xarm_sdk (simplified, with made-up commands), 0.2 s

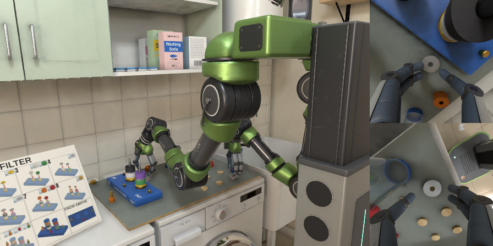R 431 -168 62, 0 0 -100, -91 41 0, 64, tips 0 -41 145, 12 40 147, -12 40 147. L 692 159 56, 0 0 -100, 85 53 0, 31, tips 0 24 145, 12 -23 147, -12 -24 147. Base. Camera -416 737 546, 79 -58 -21, -60 -80 -3
right.set_servo_cartesian([431.5, -168.3, 62.3, -179.8, -0.2, -114.0])
right.set_gripper_position(432)
right.move_thumb(0.0, -41.1, 145.3)
right.move_index(11.5, 40.1, 147.0)
right.move_middle(-11.5, 40.3, 146.7)
left.set_servo_cartesian([692.4, 159.3, 55.9, -179.8, -0.1, 121.9])
left.set_gripper_position(206)
left.move_thumb(0.0, 24.2, 145.2)
left.move_index(11.5, -23.2, 146.6)
left.move_middle(-11.5, -23.7, 146.8)
base.move(0.0, 0.0, 0.0)

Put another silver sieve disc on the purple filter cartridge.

right.set_servo_cartesian([431.7, -168.3, 62.2, -179.8, -0.2, -114.0])
right.set_gripper_position(436)
right.move_thumb(0.0, -40.9, 145.3)
right.move_index(11.5, 40.4, 147.0)
right.move_middle(-11.5, 40.4, 145.9)
left.set_servo_cartesian([689.6, 159.4, 48.6, -180.0, -0.2, 124.7])
left.set_gripper_position(207)
left.move_thumb(0.0, 23.6, 145.3)
left.move_index(11.5, -23.5, 146.7)
left.move_middle(-11.5, -23.6, 146.9)
base.move(-0.1, 0.0, 0.0)
